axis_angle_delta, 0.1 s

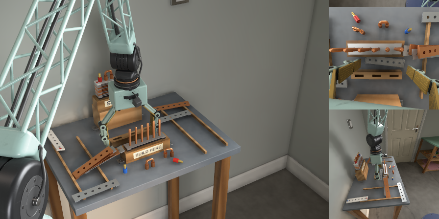R 617 -516 829, 0 0 -100, 13 99 0, 166. Base. Camera -597 18 1795, 74 -41 -53, -49 -87 -1

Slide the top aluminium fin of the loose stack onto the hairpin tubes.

position: 0.0 0.0 -0.3
base: 0.0 0.0 0.0
